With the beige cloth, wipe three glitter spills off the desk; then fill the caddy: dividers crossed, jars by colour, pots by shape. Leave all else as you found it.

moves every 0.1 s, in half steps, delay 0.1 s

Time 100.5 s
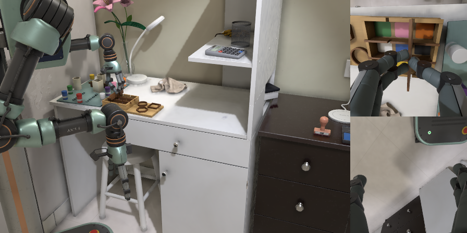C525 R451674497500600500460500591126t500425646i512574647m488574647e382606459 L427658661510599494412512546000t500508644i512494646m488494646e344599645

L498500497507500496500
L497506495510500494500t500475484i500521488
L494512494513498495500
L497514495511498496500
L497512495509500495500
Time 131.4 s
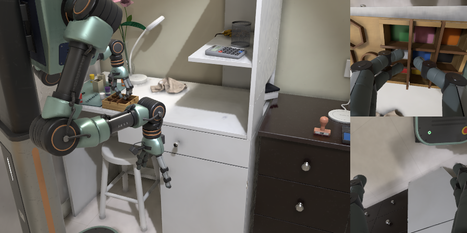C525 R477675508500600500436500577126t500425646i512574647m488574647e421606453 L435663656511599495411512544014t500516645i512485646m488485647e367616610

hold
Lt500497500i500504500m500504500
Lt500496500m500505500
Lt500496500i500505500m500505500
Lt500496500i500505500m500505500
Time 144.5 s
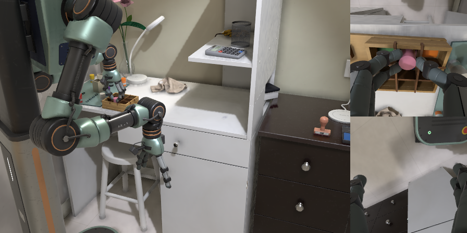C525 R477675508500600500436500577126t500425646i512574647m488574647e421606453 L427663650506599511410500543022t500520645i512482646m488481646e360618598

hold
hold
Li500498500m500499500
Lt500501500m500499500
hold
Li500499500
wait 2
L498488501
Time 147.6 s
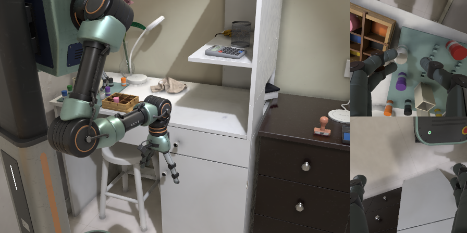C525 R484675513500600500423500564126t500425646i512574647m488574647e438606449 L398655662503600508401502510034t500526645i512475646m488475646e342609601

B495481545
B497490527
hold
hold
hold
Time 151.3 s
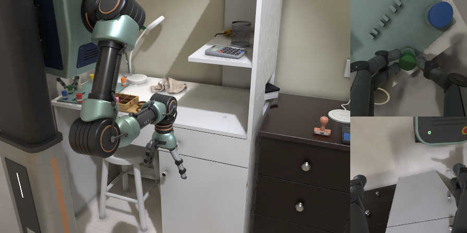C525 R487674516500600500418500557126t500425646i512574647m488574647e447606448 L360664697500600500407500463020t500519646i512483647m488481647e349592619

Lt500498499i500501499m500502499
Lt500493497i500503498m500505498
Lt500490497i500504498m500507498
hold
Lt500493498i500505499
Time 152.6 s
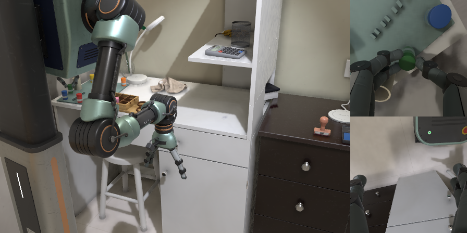C525 R487674516500600500418500557126t500425646i512574647m488574647e447606448 L361661697500600500408500462018t500518645i512484646m488482647e347593618

L558476461503480498500
L574472452503474498500
L587470443502468496500
L593470440502466496500t500492497i500505498m500508498
L593472438502466496500t500491497i500506498
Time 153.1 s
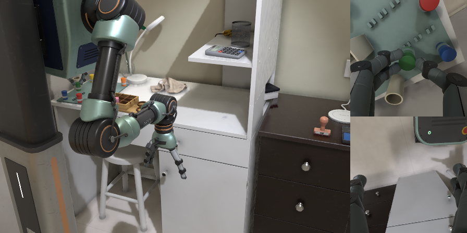C525 R487674516500600500418500557126t500425646i512574647m488574647e447606448 L379655686502600503418503443018t500518645i512484646m488482647e347601610

L593472438502466496500m500509497
L595472437502466496500
L595474437502466496500
L593478438500466496500
L592482436500466496500
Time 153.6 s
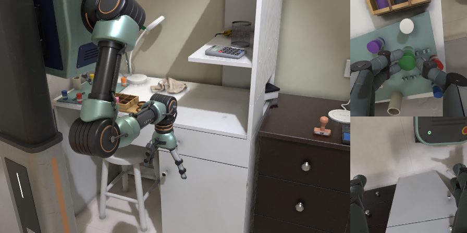C525 R487675516500600500418500557126t500425646i512574647m488574647e447606448 L403649670503600506439507421017t500518645i512485646m488482647e361610601

L592486436499466498500
L592492431497466499500
L589500431495466499500
L581512433494466501500
L566522440492472502500
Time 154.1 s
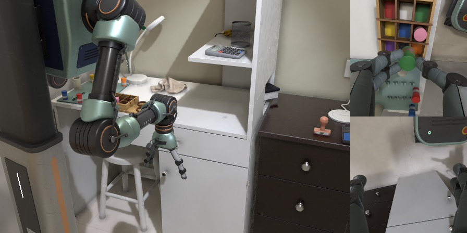C525 R487675516500600500418500557126t500425646i512574647m488574647e447606448 L428648652503600504469505405017t500518645i512485646m488482647e384614588

L552528450492478502500
L530528468497486502500
L513524483498492501500
L505516492
hold
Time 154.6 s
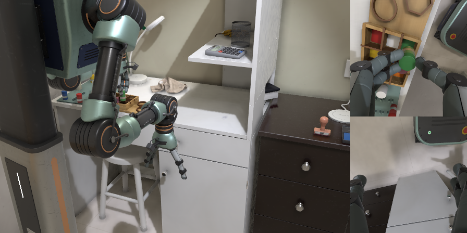C525 R487675516500600500418500557126t500425646i512574647m488574647e447606448 L436654644500600501480501402017t500518645i512485646m488482647e391614581

hold
hold
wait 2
L496498500
hold
hold
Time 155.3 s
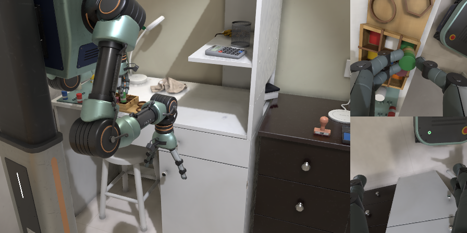C525 R487675516500600500418500557126t500425646i512574647m488574647e447606448 L436654645501600501480501402017t500518645i512485646m488482647e391614581

hold
L500508500
L501518502503500501500
L501526502
L500530500
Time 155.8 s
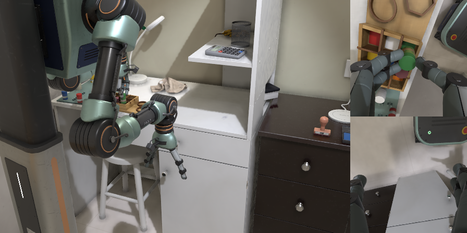C525 R487675516500600500418500557126t500425646i512574647m488574647e447606448 L437658645500600502480502402017t500518645i512485646m488482647e391614581

L499528498
L499524498t500493498i500504499m500507498
L499512498t500498499i500502499m500502499
Lt500501500i500499500m500499500
Lt500502500i500498500m500498500
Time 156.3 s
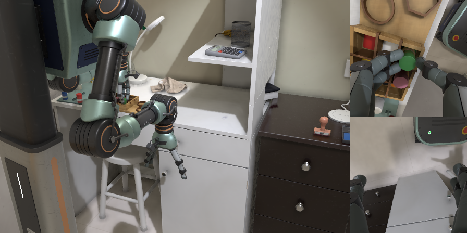C525 R487675516500600500418500557126t500425646i512574647m488574647e447606448 L437663645500600502480502402020t500519645i512484646m488481647e390614580

Lt500503500i500496500m500497500
Lt500503500m500497500
hold
Li500497500m500499500
hold
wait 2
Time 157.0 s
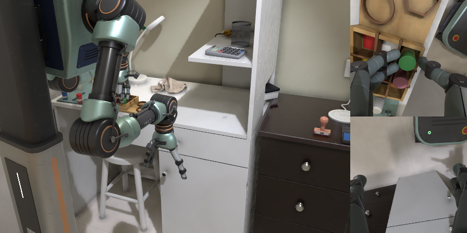C525 R487675516500600500418500557126t500425646i512574647m488574647e447606448 L437663645500600502480502402027t500522645i512479646m488478647e390614580

L498486501t500501500
L495474503500498500500t500504500i500497500m500497500
L481468516500496500500
L464470529500492500500i500497500
L443474548500484500500
L424478559497478499500
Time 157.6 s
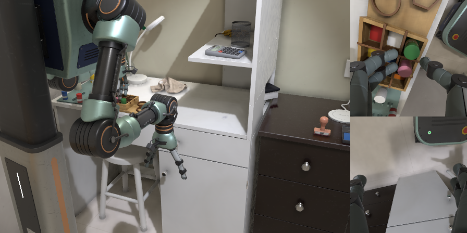C525 R487675516500600500418500557126t500425646i512574647m488574647e447606448 L432657649500600502484502401034t500526646i512476646m488475647e385614586

L413486565497476499500
L412494567497476499500
L424502557500478500500
L438506544500482500500
L463514524500490500500
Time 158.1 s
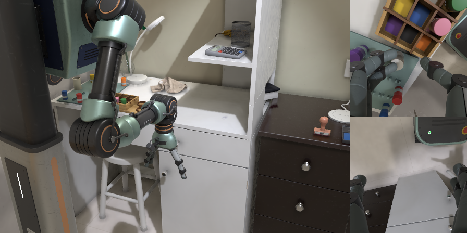C525 R487674516500600500418500557126t500425646i512574647m488574647e447606448 L412655665500600500505500400034t500526646i512475646m488475647e368610600

L481518511500494500500
L494514501
hold
L501500497
hold
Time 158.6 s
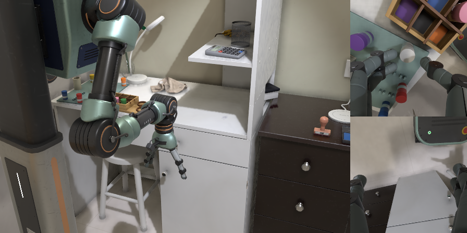C525 R487675516500600500418500557126t500425646i512574647m488574647e447606448 L408658668500600500509500400034t500526646i512475646m488475647e367610600

hold
hold
hold
L501498497
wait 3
L499510498
L500522500t500496500i500504500m500505500
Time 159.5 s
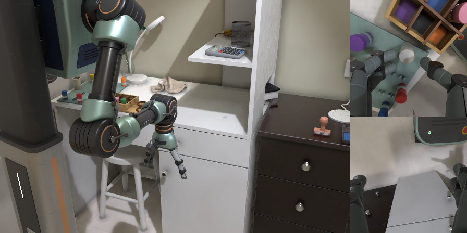C525 R487675516500600500418500557126t500425646i512574647m488574647e447606448 L408659667500600500509500400034t500526646i512475646m488475647e367610600

L500524500t500495500
L500518500t500495500i500505500m500505500
L499510498t500495500i500505500m500505500
Lt500495500i500505500m500505500
Lt500495500i500505500m500505500
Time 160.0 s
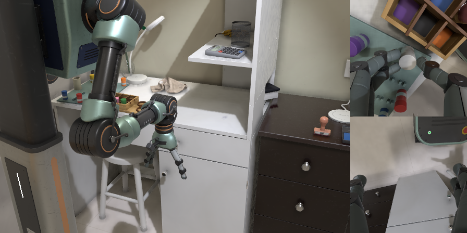C525 R487675516500600500418500557126t500425646i512574647m488574647e447606448 L408664668500600500509500400021t500519646i512481646m488481647e368611599

Lt500501500i500505500m500501500
Lt500497499i500502500m500503499
Lt500492497i500504498m500506497
Lt500488496i500505498m500508497
hold
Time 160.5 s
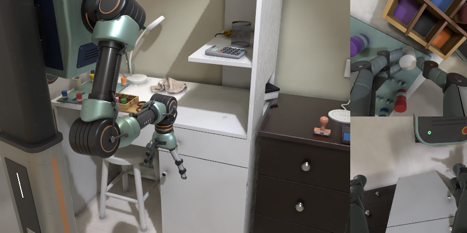C525 R487675516500600500418500557126t500425646i512574647m488574647e447606448 L408664668500600500509500400018t500518645i512483647m488483647e367611599

L499496498i500507498m500508498
L502484499
L504468500501498502500m500509497
L515448498501492502500t500490496i500507497
L530438492503486501500
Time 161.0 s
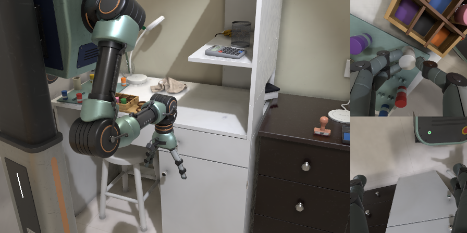C525 R487675516500600500418500557126t500425646i512574647m488574647e447606448 L409658668499600500511500401018t500518645i512483647m488483647e369610600

L558442480502482499500t500489496
L584458464501480497500i500508497
L600476452499480498500
L600492450499484498500
L590504451499486498500
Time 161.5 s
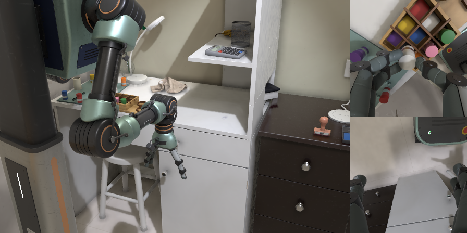C525 R487675516500600500418500557126t500425646i512574647m488574647e447606448 L430649659501600501527500404018t500518645i512483646m488483647e386610595

L572510460499488498500
L543520474
L518526487
L502520496499500498500
L499506498
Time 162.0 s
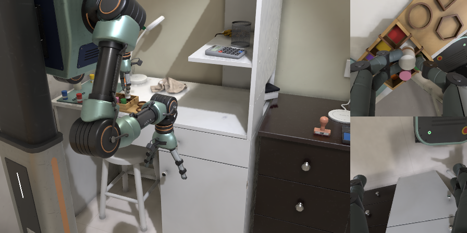C525 R487675516500600500418500557126t500425646i512574647m488574647e447606448 L441654653501600500532500405018t500518645i512483646m488483647e394610590

hold
L499498498502500499500
hold
hold
L497506499499500503500
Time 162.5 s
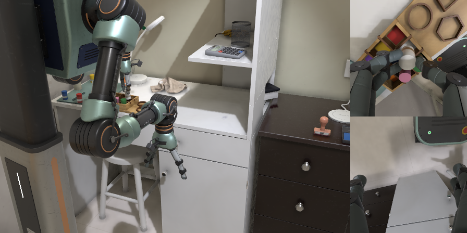C525 R487675516500600500418500557126t500425646i512574647m488574647e447606448 L441655653502600500532500405018t500518645i512483646m488483647e393610590

L497516499
L499524498
L499530498
L499530498
L499524498t500492497i500506498m500507498
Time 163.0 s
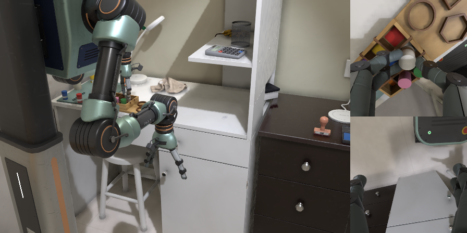C525 R487675516500600500418500557126t500425646i512574647m488574647e447606448 L441661653500600500532500405018t500518645i512483646m488483647e393610590

L499512498t500497499i500502499m500502499
Lt500501500i500499500m500499500
Lt500502500i500498500m500498500
Lt500503500i500497500m500497500
Lt500503500i500497500m500497500
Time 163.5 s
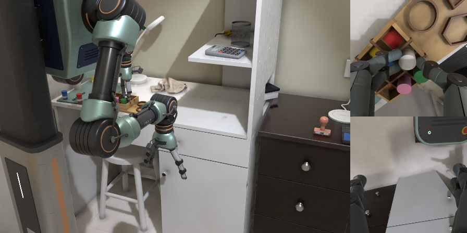C525 R487675516500600500418500557126t500425646i512574647m488574647e447606448 L441663653501600500532500405023t500520646i512481646m488480647e393610589

hold
hold
Lt500501500i500499500
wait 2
L497486499
L494474501t500503500i500497500m500497500
L475468508
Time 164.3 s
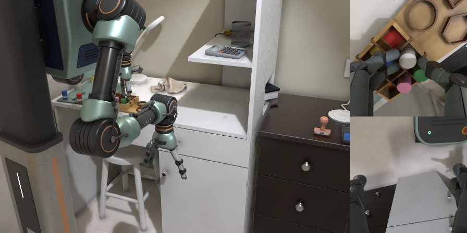C525 R487675516500600500418500557126t500425646i512574647m488574647e447606448 L440660654501600500532500405030t500524646i512477646m488477647e393610590

L450470514i500497500
L422472521
L402476528498500501500
L392482534
L392488534
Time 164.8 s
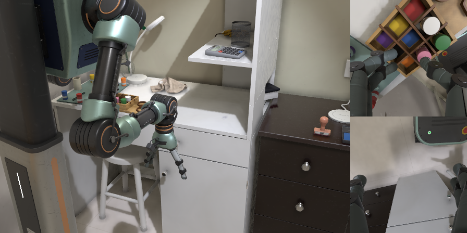C525 R487675516500600500418500557126t500425646i512574647m488574647e447606448 L418654660500600500532500405034t500526646i512475646m488475647e377612595

L393494531500498500500
L393498531
L393500531
L390500535
L391502532
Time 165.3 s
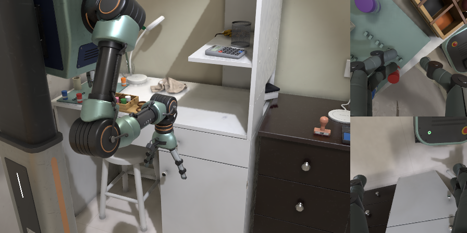C525 R487675516500600500418500557126t500425646i512574647m488574647e447606448 L393654668500600500533500405034t500526646i512475646m488475647e351608602

L392502534500498500500
L392504534
L393504531
L404504527
L421506524
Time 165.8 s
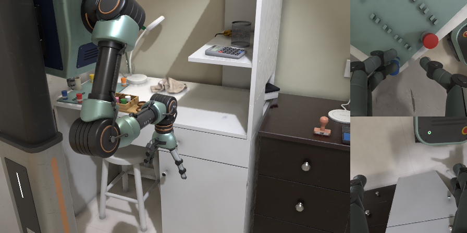C525 R487674516500600500418500557126t500425646i512574647m488574647e447606448 L366655676501600499533499406034t500526646i512475646m488475647e330597605

L450514514
L477518504
L493512500501500502500
hold
L502498499
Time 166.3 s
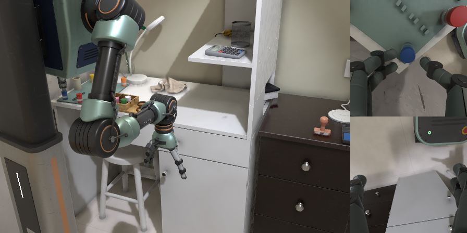C525 R487675516500600500418500557126t500425646i512574647m488574647e447606448 L358659679500600499534500406034t500526646i512475646m488475647e328595606

hold
L501500497
L501508497
L502518496t500495500i500504500m500505500
L503522498i500505500m500506500
L502520499t500495500m500506500
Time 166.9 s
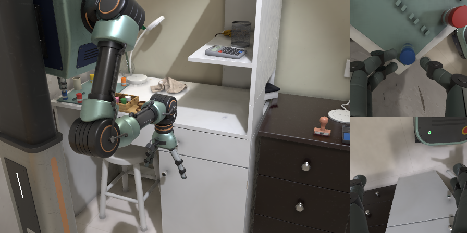C525 R487674516500600500418500557126t500425646i512574647m488574647e447606448 L359662679500600500534500406027t500522646i512478646m488479647e330596605

L499510498t500495500i500505500m500506500
Lt500495500i500505500m500506500
Lt500499500i500505500m500501499
Li500505500m500501499
Lt500497499i500501500m500504499
